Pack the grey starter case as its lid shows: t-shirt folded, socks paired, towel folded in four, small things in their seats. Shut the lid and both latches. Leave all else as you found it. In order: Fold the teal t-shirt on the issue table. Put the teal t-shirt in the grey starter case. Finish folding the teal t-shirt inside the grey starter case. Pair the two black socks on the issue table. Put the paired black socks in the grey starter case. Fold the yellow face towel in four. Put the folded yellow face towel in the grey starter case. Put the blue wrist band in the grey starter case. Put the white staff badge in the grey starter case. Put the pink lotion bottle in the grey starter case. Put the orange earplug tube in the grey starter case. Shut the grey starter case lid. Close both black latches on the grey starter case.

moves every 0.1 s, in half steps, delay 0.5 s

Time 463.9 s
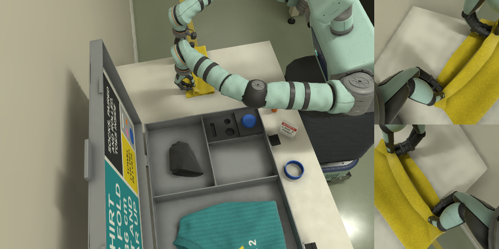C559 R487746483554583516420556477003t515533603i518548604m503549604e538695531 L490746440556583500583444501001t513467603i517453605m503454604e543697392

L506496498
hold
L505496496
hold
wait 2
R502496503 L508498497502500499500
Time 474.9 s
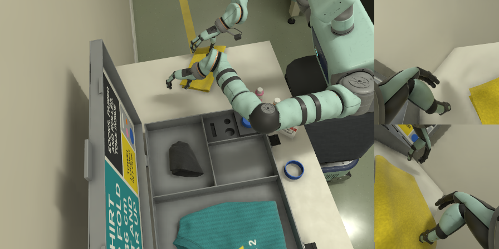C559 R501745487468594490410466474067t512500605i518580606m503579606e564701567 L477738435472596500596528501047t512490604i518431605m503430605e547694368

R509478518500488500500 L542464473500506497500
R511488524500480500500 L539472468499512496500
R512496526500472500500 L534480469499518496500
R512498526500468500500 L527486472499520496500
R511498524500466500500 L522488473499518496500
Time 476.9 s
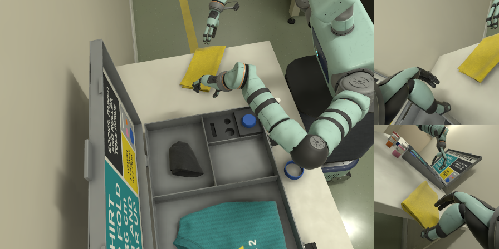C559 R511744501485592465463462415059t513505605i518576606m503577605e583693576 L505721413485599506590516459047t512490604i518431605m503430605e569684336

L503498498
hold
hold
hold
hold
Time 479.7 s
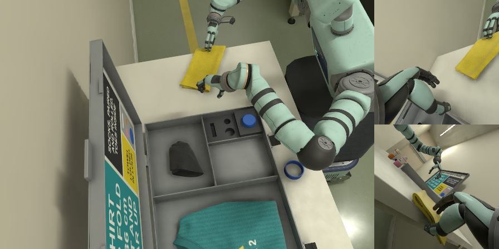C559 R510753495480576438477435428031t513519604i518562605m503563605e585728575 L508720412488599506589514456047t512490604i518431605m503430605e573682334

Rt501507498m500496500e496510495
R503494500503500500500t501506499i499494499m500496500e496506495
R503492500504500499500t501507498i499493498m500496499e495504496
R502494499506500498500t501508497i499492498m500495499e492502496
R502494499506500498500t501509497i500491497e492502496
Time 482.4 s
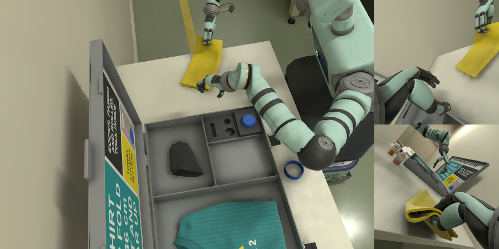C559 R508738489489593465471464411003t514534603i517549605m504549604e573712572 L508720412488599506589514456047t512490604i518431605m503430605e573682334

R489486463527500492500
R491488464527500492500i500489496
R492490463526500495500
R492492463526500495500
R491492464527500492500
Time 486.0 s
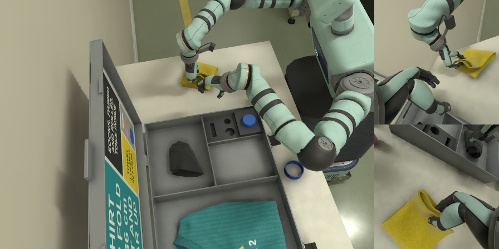C559 R494741449518583554474556422002t513532604i517547605m503547604e534694503 L508720411488599506589514456047t512490604i518431605m503430605e573682334

hold
hold
hold
R502498503496500501500
R502496506491500502500t501516494i500490496
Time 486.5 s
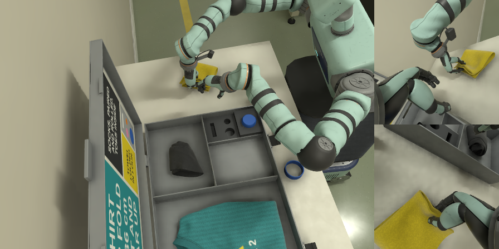C559 R493745446518582554475557422002t513532604i517547605m503547604e534697499 L508720411488599506589514456047t512490604i518431605m503430605e573682334

R503496508490500503500t501512496i501493497m500497499
R502496509488500504500t500503499i501499499m500501500
R502496509485500504500t499497500i501503500m500504500
R502496509485500504500t499496500i500503500m500504500
R503496508488500504500t499494501i500505501m500505501
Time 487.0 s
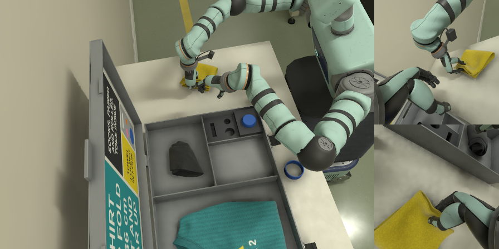C559 R494746446517583554474556421002t513532604i517547605m503547604e534697500 L508720411488599506589514456047t512490604i518431605m503430605e573682334

R505496506490500503500t499495501
R505498506488500504500t500496500i500504500m500503500
R502498506484500505500t500498500i500501500
R502498506478500507500t500498500i500503500m500503500
R504500505472500509500t500498500i500502500
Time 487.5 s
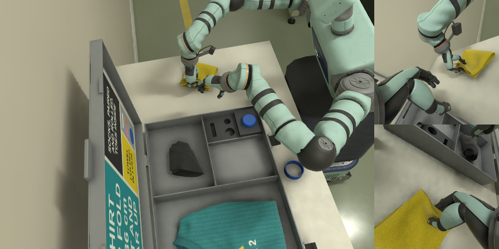C559 R493746447514589543472546415008t513529604i518550605m503550605e534699508 L508720411488599506589514456047t512490604i518431605m503430605e573682334

R502500503470500507500t500496500i500504500m500503500
R502500503473500508500t500498500i500501500m500501500
R503500500479500506500t500496500i500504500m500504500e508520527
R502498499485500504500t500498500i500502500m500502500
R500498497491500502500t500496500i500504500m500504500
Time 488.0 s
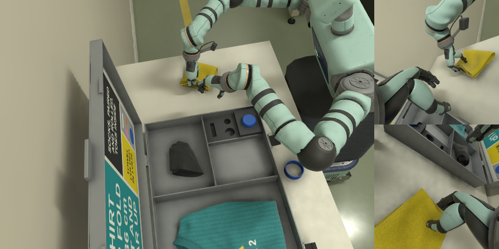C559 R493746448509595530471531410018t513524605i518555605m503555605e535702517 L508720411488599507589514456047t512490604i518431605m503430605e573682334

R500498497494500502500t500498500i500501500m500501500
R500496497494500502500t500495500i500504500m500505500
R502496499494500502500t500498500i500501500m500502500
R503498498494500502500t500495500i500505500m500505500
R502498496494500502500t500499500i500502500m500501500
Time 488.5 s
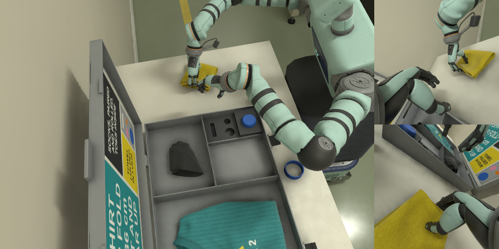C559 R493747447503600508469509405027t512520605i518559605m503559605e537708527 L508720411488599506589514456047t512490604i518431605m503430605e573682334

Rt501495500i500505500m500505500
R500496497496500501500t501498500i500501500m500501500
R500496497496500501500t501493500i500505500m500505500
R500498497496500501500t500496500i500502500m500501500
Rt500493500i500504500m500504500
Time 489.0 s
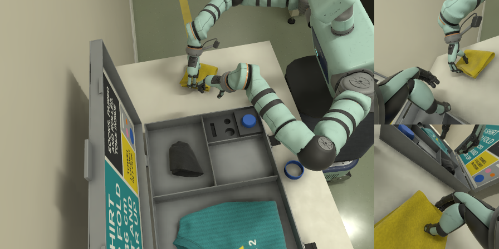C559 R493747446501600503469503405036t512515605i518563606m503564605e538710529 L508720411488599506589514456047t512490604i518431605m503430605e573682334

R502496499498500501500t500495499
hold
R503498500
hold
hold
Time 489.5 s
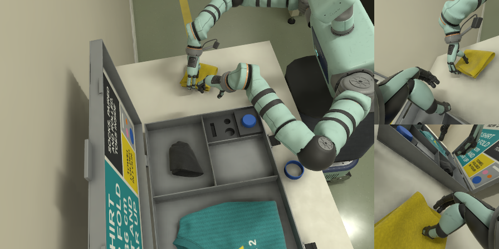C559 R492747445500600499469499405047t513509605i518569606m503569605e538712529 L508720411488599506589514456047t512490604i518431605m503430605e573682334

R504486502497500502500i500502500m501501500
R504472505494500502500t501498501i500503500m501503500
R504462509491500502500t500499501m500503500
R508456514488500504500i500502500
R509460526488500504500t500501500
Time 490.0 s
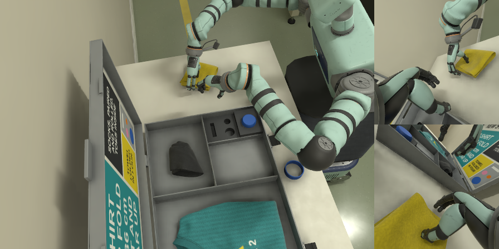C559 R492747445500600498469498405054t513504604i518571606m503571605e538712529 L508720411488599506589514456047t512490604i518431605m503430605e573682334

R512468536488500504500m500501500
R515478544490500503500
R515482544491500502500
R514488535
R510494523497500500500
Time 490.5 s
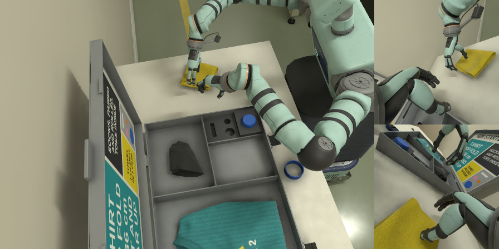C559 R493739447497599490469490405058t513503605i518574606m503574605e539710533 L508720411488599506589514456047t512490604i518431605m503430605e573682334

R506496511
hold
hold
R506500511498500501500t500501500
R511502522498502501500t500502500i499499500m500498500
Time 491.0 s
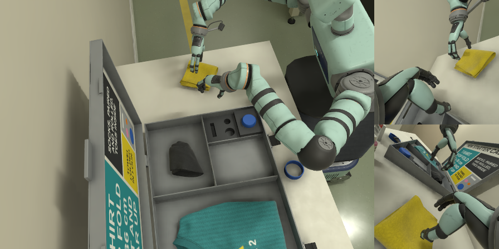C559 R497734457494598483469482406058t513504605i518574606m503575605e545710545 L508720412488599506589514456047t512490604i518431605m503430605e573682334

R513506530498502501500t500505500i499498500
R515510536496502501500t500502500i500499500
R515516536494502502500t500503500i500499500m500499500
R514522532496502501500t500508500i500495500m500496500
R510530520496502501500t500502500i500497500
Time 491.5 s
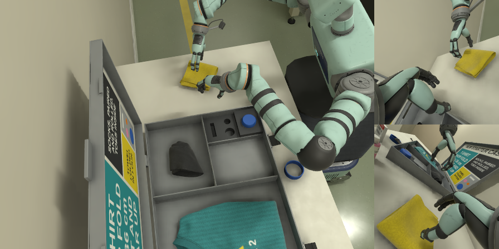C559 R497735459494598482469481407057t513504605i518574606m503575605e546711547 L508720411488599506589514456047t512490604i518431605m503430605e573682334

R506536508496500501500t500504500i500498500
R502538503t499500500i500499500m500498500
R502536499498500501500t500503500i500498500
R502522496500500500500t500509499i500494499m500497499
R502508499t500500499i500500499m500499500
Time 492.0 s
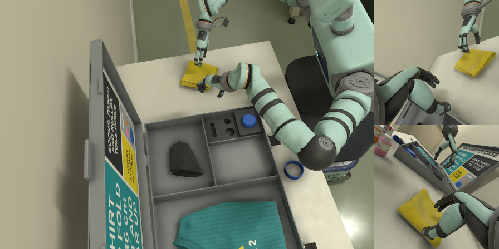C559 R501740468492597478467477408047t513511605i518570606m503571605e553714556 L508720412488599506589514456047t512490604i518431605m503430605e573682334

R502500499503500500500t500498500i500499500m500498500
hold
R503498500
Ri500499500
hold
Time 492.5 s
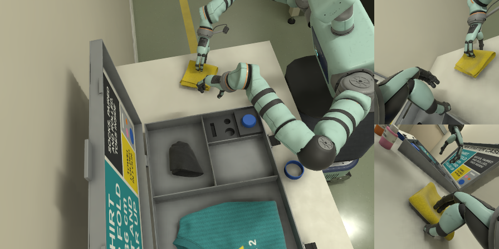C559 R501749468492597476468475409038t513516604i518566605m503567605e556720557 L508720412488599506589514456047t512490604i518431605m503430605e573682334

R502498499498500501500t500505500i500497500m500498500
Rt500509499i500494499m500497499
R500498497496500501500t501515498i500490499m500495499
R500498497494500502500t501514497i500490498m500494499
R500498497494500502500t501515496i500489498m500493499
R502498496494500502500t501511497i500490498m500493499
R502498496494500502500t500509497m500494499
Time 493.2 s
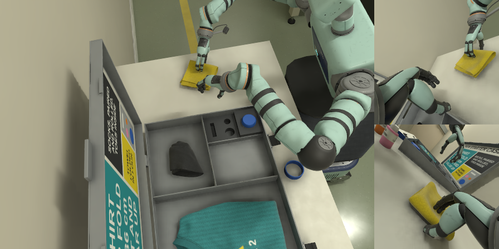C559 R501749468492597477468476409041t513513604i518566605m503566605e555720557 L508720412488599506589514456047t512490604i518431605m503430605e573682334

R500498497492500503500t500508498i500492499m500495500
R499500496492500503500t500508498i500492498m500496500
R501500494491500502500t500509497i499491497m500495499
R502498496490500503500t501510497i499490497m500495499
R500500497488500504500
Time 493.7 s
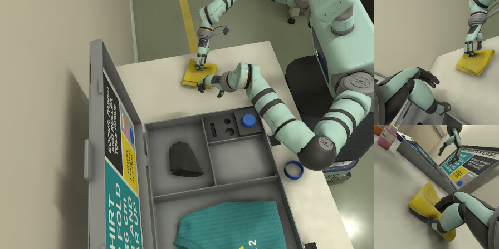C559 R500749467490596472468471410015t514530602i518556604m503559604e556722557 L508720412488599506589514456047t512490604i518431605m503430605e573682334

R500498497485500506500t501511496m500496499
R500500497485500506500i500490497m500495499
R500500497485500506500t500512496
R500498497486500505500i500489497
R503498498490500503500
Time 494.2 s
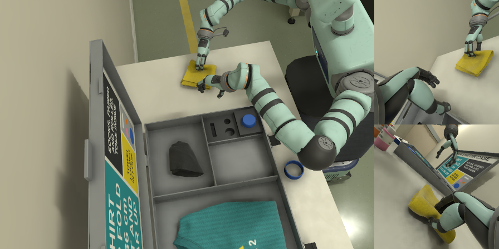C559 R500749466488593464469462413011t514531602i517554604m503554604e558725558 L508720412488599506589514456047t512490604i518431605m503430605e573682334

R503498498494500502500e502508499
R502498499496500501500i500488496m501495498
R502498499496500501500t500512496
R502498499496500501500
R502498499497500502500
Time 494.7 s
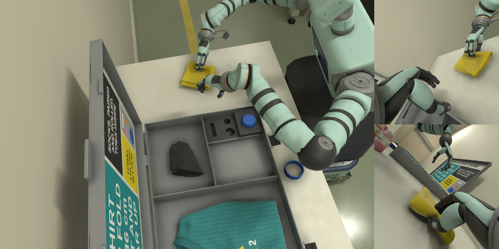C559 R500749465483586452472449419009t514532602i517554605m503553604e561732558 L508720412488599506589514456047t512490604i518431605m503430605e573682334

Ri499488496m500495498
hold
hold
hold
R502496499
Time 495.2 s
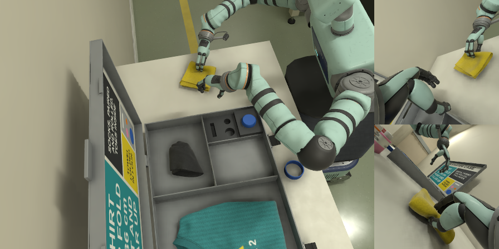C559 R500749465482584448472445421009t514532603i518553605m504553604e562734558 L508720412488599506589514456047t512490604i518431605m503430605e573682334

R502496496
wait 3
Le493518500
Le484544499
Le480560500
Le476568505
